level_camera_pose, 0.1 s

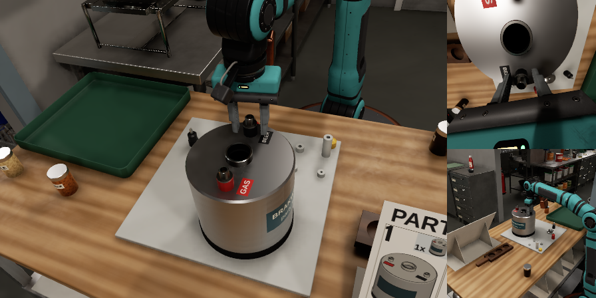R 2 432 498, 0 100 0, -97 0 24, 43. Base. Camera 652, -8 70 71, 99 11 0
R501608375500600500403500524043 B500500500

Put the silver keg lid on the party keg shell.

R501607375
